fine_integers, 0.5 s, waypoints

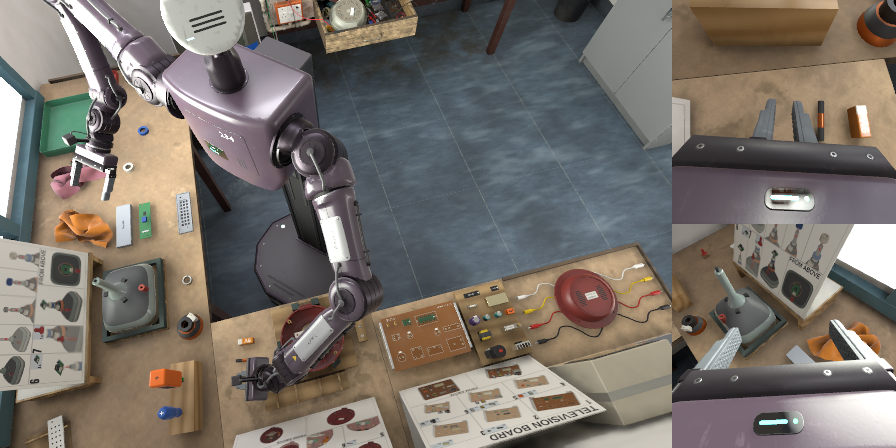R 347 -440 304, 82 7 -57, 9 -100 0, 110. L 568 205 58, 37 -56 -74, -84 -54 0, 20. Base. Camera 444 507 1255, -35 -24 -91, -51 86 -3
34689,-43971,30444,-27476,-1216,-14322,11000,56846,20519,5828,23260,-12692,8984,1978,0,0,0

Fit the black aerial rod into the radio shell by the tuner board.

34669,-43970,30461,-27479,-1216,-14327,11000,51677,17171,2857,22682,-12341,9778,1978,-19,-9,1
